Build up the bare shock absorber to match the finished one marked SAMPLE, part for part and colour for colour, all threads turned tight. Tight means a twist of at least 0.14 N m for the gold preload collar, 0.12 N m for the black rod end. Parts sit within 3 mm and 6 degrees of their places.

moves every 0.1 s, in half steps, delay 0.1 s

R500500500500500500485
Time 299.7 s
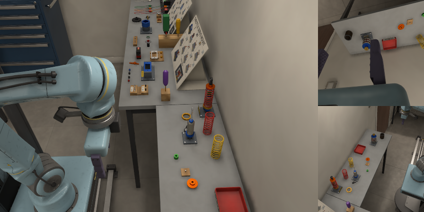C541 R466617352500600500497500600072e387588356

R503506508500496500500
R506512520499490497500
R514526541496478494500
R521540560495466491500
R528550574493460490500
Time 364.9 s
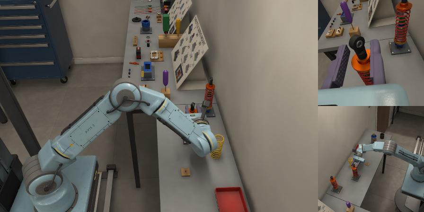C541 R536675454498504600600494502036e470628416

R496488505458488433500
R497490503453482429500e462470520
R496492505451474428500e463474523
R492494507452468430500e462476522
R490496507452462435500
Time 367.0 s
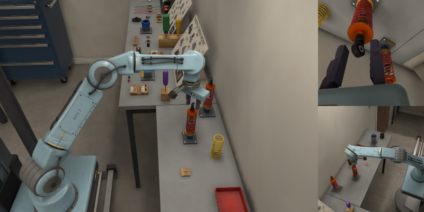C541 R528674455500600500425500566035e450620433

R509498484500436500476e508492482
R511498485500454500500
R509500495500482500472
R505502498
hold
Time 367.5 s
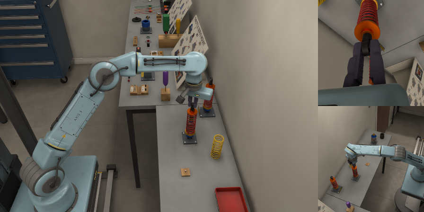C541 R530674453500600500408500539009e452619430

hold
R500500500500504500500
R499500502500516500500
R499500502500526500500
R499500502501532498500
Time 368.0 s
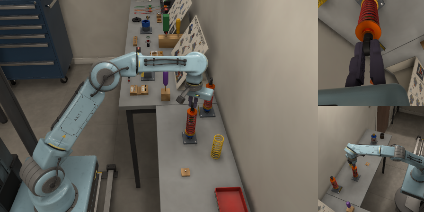C541 R530674453500600500409500541008e452619431

R499500502501534498500
R501500503500534500500
R501500503500534500500
R501500503501532498500
R499500502501532498500
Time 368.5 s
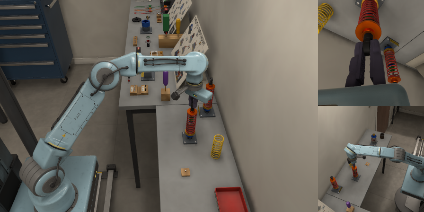C541 R530674453500600500428500569008e452621433

R502500501501532498500
R502500501501532498500
R501500503501534498500e496510514
R501500503501534498500
R501500503501532498500
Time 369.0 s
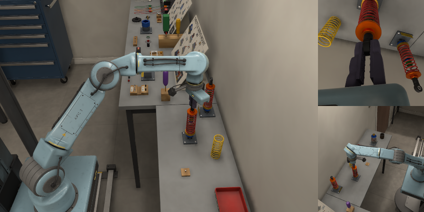C541 R531674453500600500452500588008e451622435

R502500501501530498500
R500500500501520498500
hold
hold
R500500500500514500500
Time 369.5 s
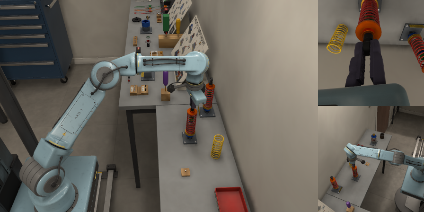C541 R531674453500600500471500596008e451624437

R502500501500528500500
R502500501501532498500
R502500501501532498500
R502500501501532498500
R502500501501534498500e498510514
